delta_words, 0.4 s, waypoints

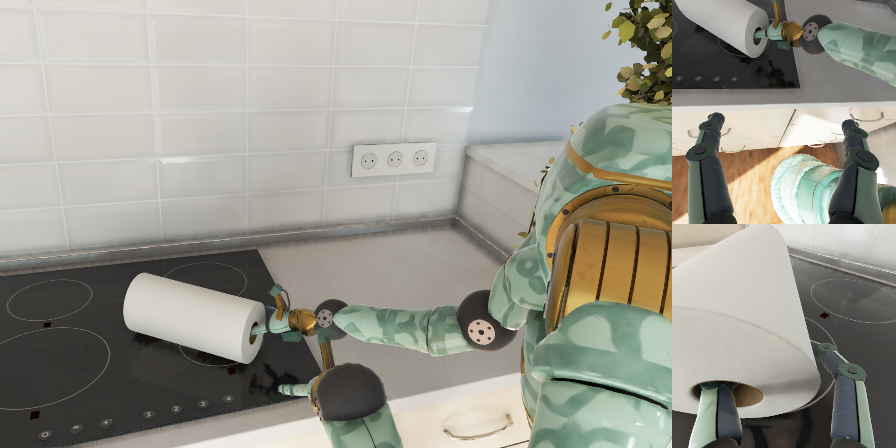R -121 580 841, -88 31 35, 35 -8 93, 21, tips 0 -15 95, 0 17 96. L 16 470 558, -13 58 81, 97 -8 22, 83, tips 0 50 96, 0 -49 97. Camera 640, 3 41 91, 100 -7 0

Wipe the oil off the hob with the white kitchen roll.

R right 23 down 3 away 34 cw 4 close 15t500526484i500461469 L right 0 tipaway 0
